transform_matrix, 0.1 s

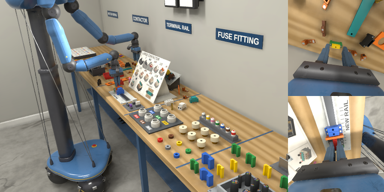R 410 -60 930, 0 0 -100, -88 -48 0, 11. L 508 544 949, 0 0 -100, -64 77 0, 41. Base. Camera 772 -1988 1623, -8 92 -38, 100 5 -8
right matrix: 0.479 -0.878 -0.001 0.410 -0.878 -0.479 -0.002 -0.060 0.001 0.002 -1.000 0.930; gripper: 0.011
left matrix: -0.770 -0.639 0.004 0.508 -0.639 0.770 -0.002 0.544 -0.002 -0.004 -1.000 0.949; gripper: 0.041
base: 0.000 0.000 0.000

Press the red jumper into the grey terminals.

right matrix: 0.479 -0.878 0.000 0.410 -0.878 -0.479 -0.002 -0.059 0.002 0.001 -1.000 0.930; gripper: 0.000
left matrix: -0.770 -0.639 0.002 0.510 -0.639 0.770 -0.002 0.544 0.000 -0.002 -1.000 0.948
